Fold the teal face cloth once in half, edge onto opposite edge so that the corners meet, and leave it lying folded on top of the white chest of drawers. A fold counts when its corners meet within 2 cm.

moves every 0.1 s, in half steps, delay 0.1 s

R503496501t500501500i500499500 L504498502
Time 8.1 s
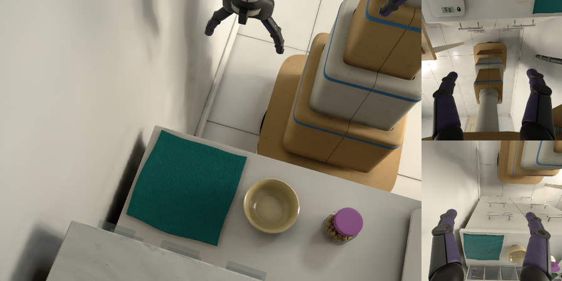C569 R513690382500600500596500470126t500426646i500574647e545652438 L580637353500600500405500530126t500575646i500426647e630556339

R488494479495500503500t500512500i500488500
R467490445489500504500
R452488424482500505500t500510499i500490499
R446486418481502506500t500507499i500490499
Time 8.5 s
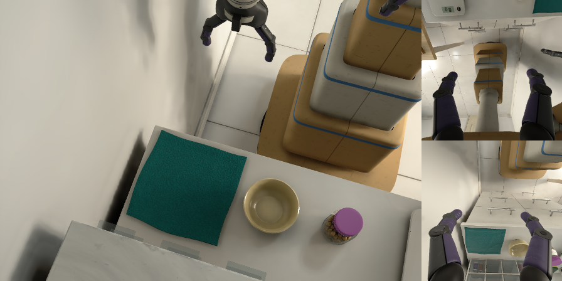C569 R507689372498600493596500471107t500438646i500561647e542652431 L580637354500600500405500530126t500575646i500426647e630556340

R445484416479502507500t500506500i500489500
R445484416479502507500t500506500i500488500
R445484416479500507500t500506500i500488500
R446486418480502509500t500507500i500488500
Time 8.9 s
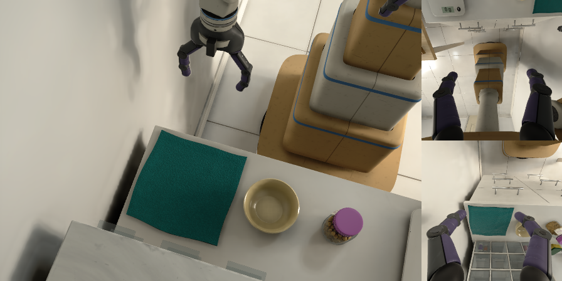C569 R495687353494598480595499470086t500446646i500548647e536650418 L580637354500600500405500530126t500575646i500426647e630556340

R448486417480502509500t500508500i500488500
R445484416479502507500t500508500i500488500
R445484416479502507500t500508500i500488500
R446486418479502507500t500508500i500488500
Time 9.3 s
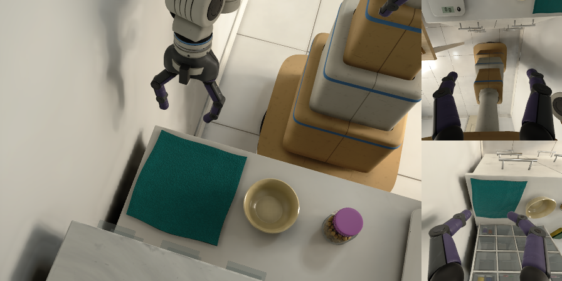C569 R483684335490594467595499469062t500456646i500534647e530646407 L580637353500600500405500530126t500575646i500426647e630556340

R445486416480500509500t500509500i500495500
R448484417480500509500t500512500i500495500
R448484417479502507500t500512500
R446484418479502507500t500501500
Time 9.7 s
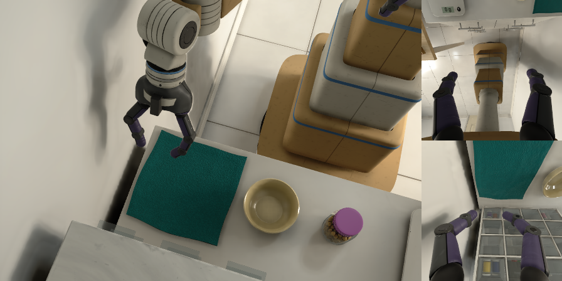C569 R471682317485588455595500468041t500469646i500526647e523639397 L580637354500600500405500530126t500575646i500426647e630556339

R461488439483502507500t500509498i500483495
R483492475t500504500i500499500
Rt500512498i500487496
Rt500500501i500508502
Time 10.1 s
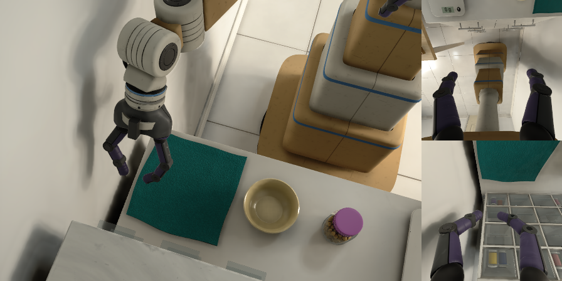C569 R466681309482584449595500468026t500476645i500518645e519635393 L580637353500600500405500530126t500575646i500426647e630556339

R504496502
R503496501
Ri500504501 L503498501
R504494502
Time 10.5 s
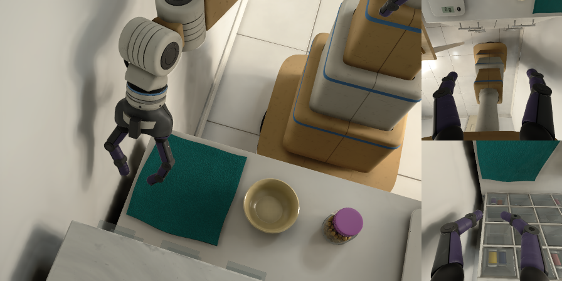C569 R466681309482584449595500468034t500474646i500525646e519635393 L580637353500600500405500530126t500575646i500426647e630556339

R504492502
hold
hold
hold
R504500502 L503502501
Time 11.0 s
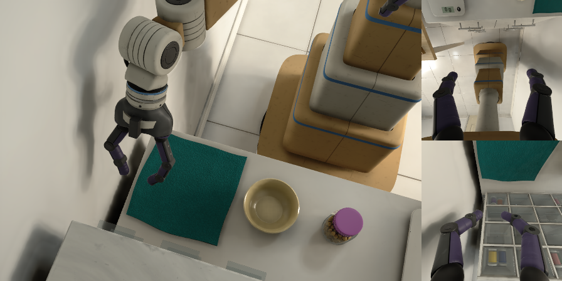C569 R466680309482584449595500468034t500474646i500525647e519635393 L580637353500600500405500530126t500575646i500426647e630556339

R504512502e488512502 L504512502e500516500
R504528502e477530508 L504528502e500534500
R504542502e472540511 L504542502e499546498
R503550501e469540511 L503554501e497552499
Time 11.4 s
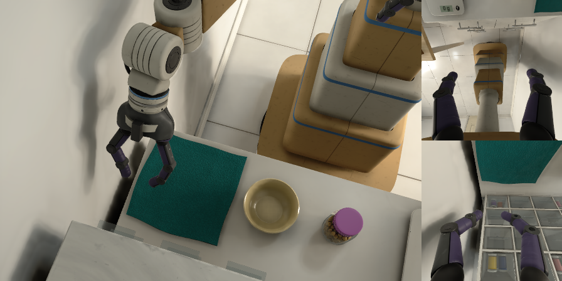C569 R466687309482584449595501467034t500474646i500525647e516641395 L580643353500600500405500530126t500575646i500426647e630562339

R503550501e474538508 L504552502e497552499
R502542503e480538505 L504542502e499548498
R504538502e481536504 L504538502e500544500
R504538502e479534503 L504540502e500544500
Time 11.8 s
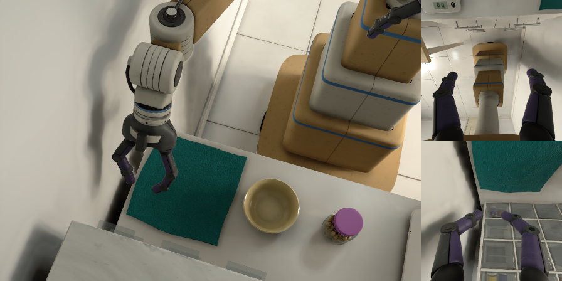C569 R466696309482584449595501467034t500474646i500525647e512647396 L580652353500600500405500530126t500575646i500426647e630570339

R504538502e477534504 L504542502e498546501
R501534502e476532502 L503538501e500544500
R503526501e475530500 L503530501e501538502
R503510501e475514500 Le501520502
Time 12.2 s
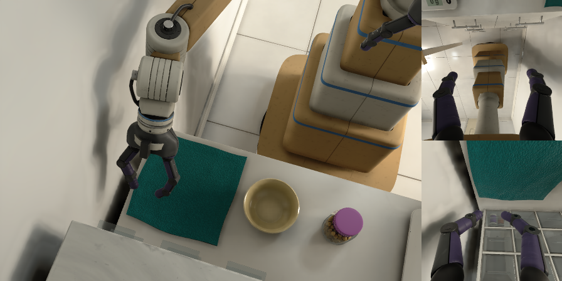C569 R466705309482584449595501467034t500474646i500525647e507657398 L580662353500600500405500530126t500575646i500426647e630581339

Re481498499
hold
L504500502
hold
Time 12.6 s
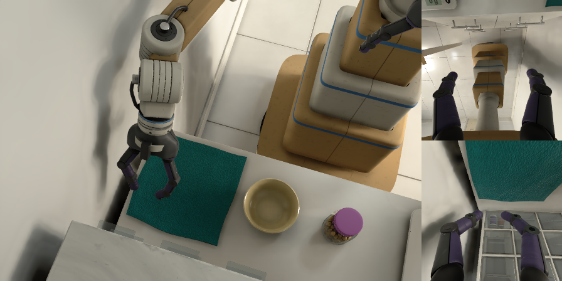C569 R466705309482584449595500467034t500474646i500525647e505657399 L580662353500600500405500530126t500575646i500426647e630581339

hold
hold
Re514504492
hold
R504498502
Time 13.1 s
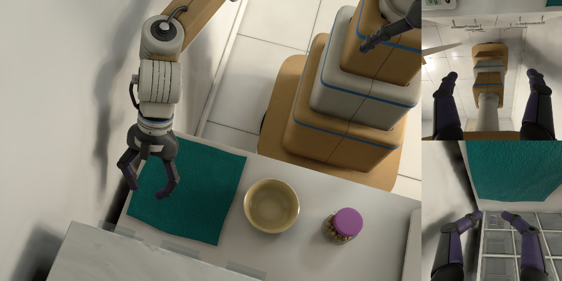C569 R466705309482584449595500468034t500474646i500525647e507658398 L580662353500600500405500530126t500575646i500426647e630581339

hold
hold
hold
R497528502
R489558501e494492494
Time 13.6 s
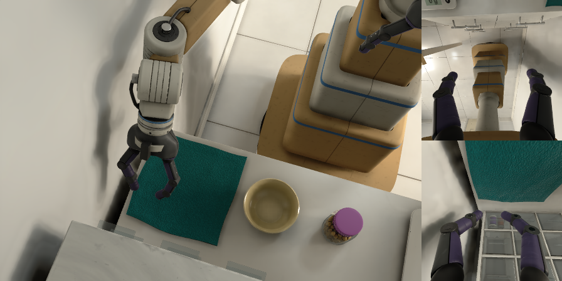C569 R466706308482584449595500468034t500474646i500525647e507658398 L580662353500600500405500530126t500575646i500426647e630581339

R487568501497500499500
R491558500
R495546503
R500532504
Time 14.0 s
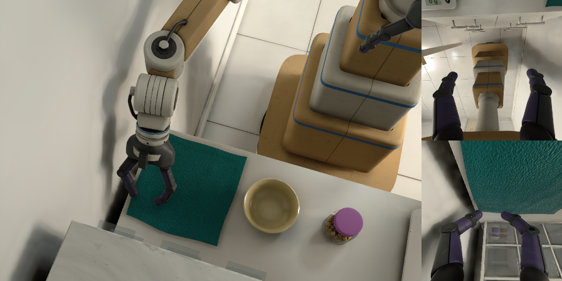C569 R463720308483584448595499468034t500474646i500525647e506656396 L580662353500600500405500530126t500575646i500426647e630581339

R502516503
hold
hold
hold
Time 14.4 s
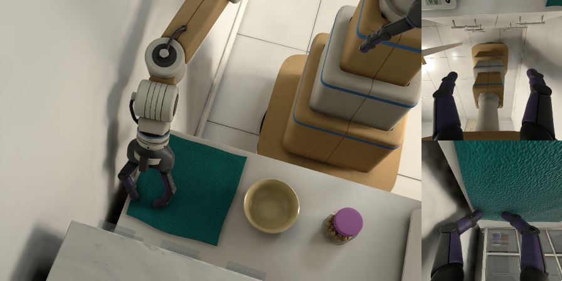C569 R463723308482583447595500468034t500475646i500525647e505656396 L580662354500600500405500530126t500575646i500426647e630581339

Rt500505500i500495500
R505502504
hold
Rt500505500i500495500
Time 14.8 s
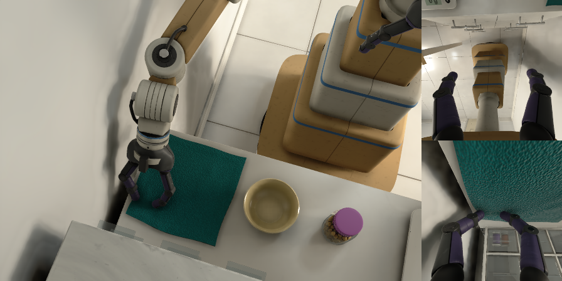C569 R463723308482583447595500467027t500479646i500522646e505656396 L580662353500600500405500530126t500575646i500426647e630581339

Ri500495500
Rt500505500
Rt500504500i500495500
Rt500504500
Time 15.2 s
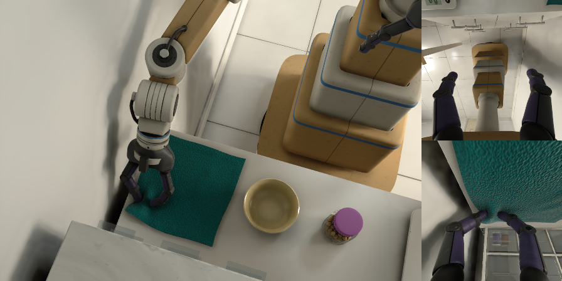C569 R463723308482583447595500467017t500484646i500518646e505656396 L580662353500600500405500530126t500575646i500426647e630581339

Rt500504500i500496500
Rt500504500i500496500
Rt500504500i500496500
Rt500504500i500496500
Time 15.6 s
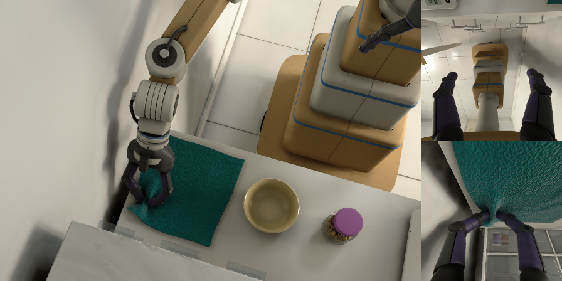C569 R463723308482583447595500467009t500489646i500514646e505656396 L580662353500600500405500530126t500575646i500426647e630581339

Rt500504500i500496500
Rt500504500i500495500
Rt500504500
Rt500505500i500500499
Rt500507497i500488495
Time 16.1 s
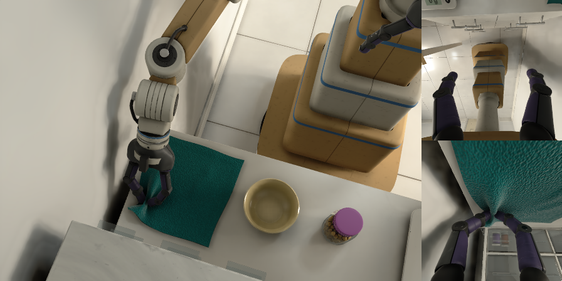C569 R463723308482583447595500467004t500493646i500514647e505656396 L580662353500600500405500530126t500575646i500426647e630581339

Rt500520488i500469483
Rt500530479i500455468
Rt500532477i500453464
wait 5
R510476501503500501500
R514452497
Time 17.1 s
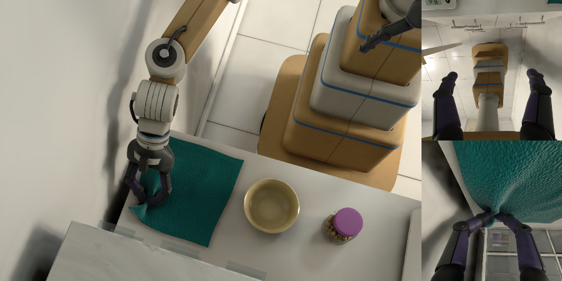C569 R463723308482583448595500467000t500494645i500511646e506656396 L580662353500600500405500530126t500575646i500426647e630581339

R522436490502500503500
R527436487501500506500
R537444481502500508500
R545452474502500508500
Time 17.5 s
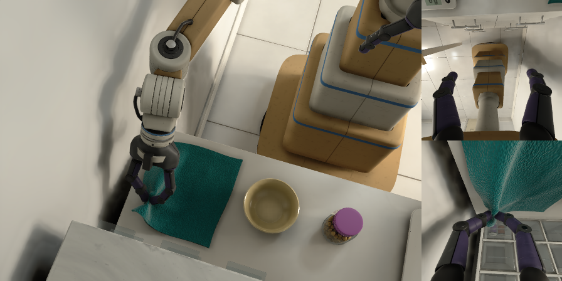C569 R467711306479583449595503467000t500494645i500511646e508658397 L580662353500600500405500530126t500575646i500426647e630581339

R551472469503500510500
R555492467504500511500
R551512469503500510500
R544526473503500510500
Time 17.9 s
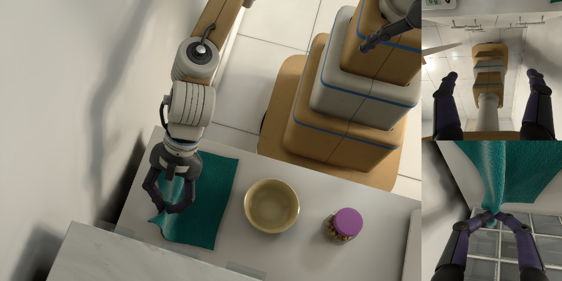C569 R477707299474583451594511468000t500494645i500511646e511657393 L580662353500600500405500530126t500575646i500426647e630581339

R538534478502500508500
R531536485501500506500
R522534490500500504500
R517530493
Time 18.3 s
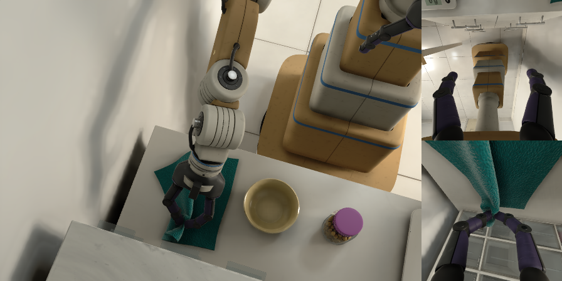C569 R484715294470583453593516468000t500494645i500511646e515655388 L580662353500600500405500530126t500575646i500426647e630581339

R511516499501500502500
R505504501
hold
hold
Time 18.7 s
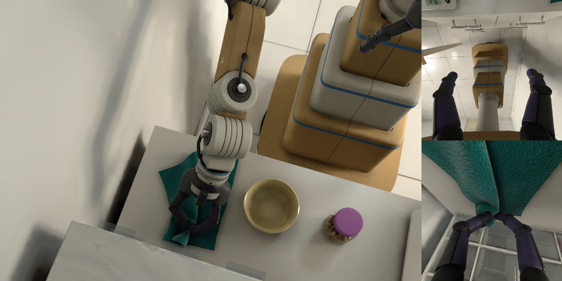C569 R485719293469583453593517468000t500494645i500511646e516654386 L580662353500600500405500530126t500575646i500426647e630581339

hold
hold
R505494504
hold
hold
R502496503
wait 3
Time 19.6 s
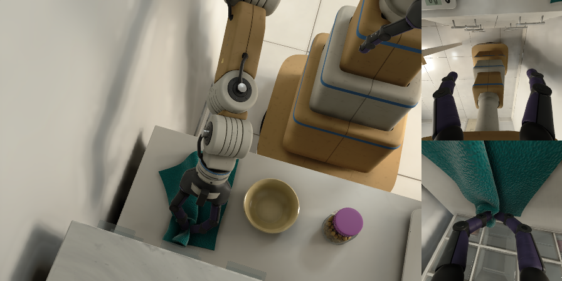C569 R485719294469583453593517468000t500494645i500511646e516654387 L580662353500600500405500530126t500575646i500426647e630581339

Ri500454465
Rt500524484i500462475
R504494502t500503495i500485492
Rt500484500i500509500
Rt500481501i500515501
R504496502t500481502i500518502
Rt500491501i500511501
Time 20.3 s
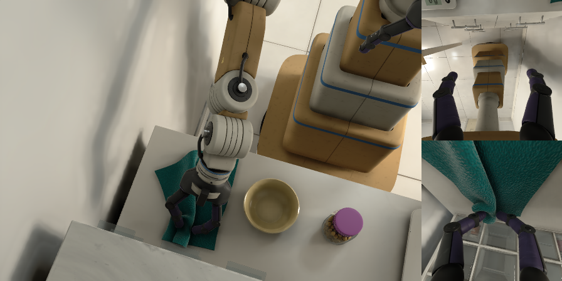C569 R485719294469583453593517468031t500475646i500522646e516654387 L580662353500600500405500530126t500575646i500426647e630581339

Rt500499500i500503500
hold
R504494502i500499500
R505494501
